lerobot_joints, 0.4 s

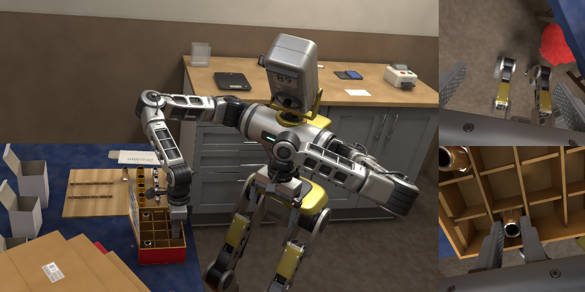R joints 102 34 -114 104 -84 71 -70, 428 -133 63, 0 0 -100, -69 -73 0, 22. L joints 111 42 -85 110 -68 102 -109, 376 147 263, 0 0 -100, 0 -100 0, 110. Torso joints 364. Base. Camera 1248 521 995, -72 -47 -50, -59 80 11
{"right_j1.pos": 101.9, "right_j2.pos": 34.4, "right_j3.pos": -114.1, "right_j4.pos": 104.0, "right_j5.pos": -84.0, "right_j6.pos": 71.0, "right_j7.pos": -70.2, "right_grip.pos": 20, "left_j1.pos": 110.9, "left_j2.pos": 42.0, "left_j3.pos": -84.7, "left_j4.pos": 110.2, "left_j5.pos": -68.4, "left_j6.pos": 102.2, "left_j7.pos": -108.6, "left_grip.pos": 100, "t1.pos": 364.5, "forward.pos": 0.0, "left.pos": 0.0, "turn_left.pos": 0.0}

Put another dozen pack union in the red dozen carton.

{"right_j1.pos": 103.2, "right_j2.pos": 35.6, "right_j3.pos": -113.5, "right_j4.pos": 105.0, "right_j5.pos": -83.1, "right_j6.pos": 72.2, "right_j7.pos": -70.6, "right_grip.pos": 29, "left_j1.pos": 110.9, "left_j2.pos": 42.0, "left_j3.pos": -84.7, "left_j4.pos": 110.3, "left_j5.pos": -68.4, "left_j6.pos": 102.2, "left_j7.pos": -108.6, "left_grip.pos": 100, "t1.pos": 364.4, "forward.pos": -0.1, "left.pos": 0.0, "turn_left.pos": 0.0}
